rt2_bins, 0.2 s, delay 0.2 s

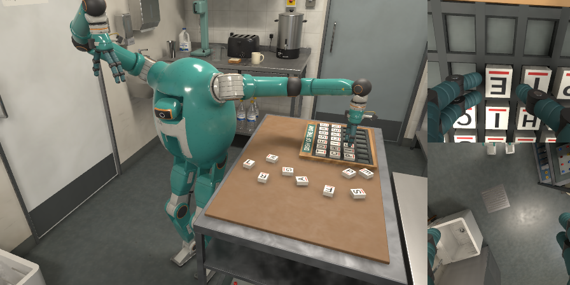R 370 -40 387, 0 0 -100, 0 100 0, 126, tips 0 -75 146, 12 74 147, -12 74 147. L -283 675 63, 2 0 -100, 95 30 2, 37, tips 0 28 146, 12 -26 147, -12 -26 147. Base. Camera 979 947 679, -68 -56 -47, -62 78 -2

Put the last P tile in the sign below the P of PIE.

0 128 128 128 128 128 128 0 128 128 128 128 128 128 128 128 128 149 135 134 128 128 153 158 128 128 128 128 128 128 128 128 128 128 128 128
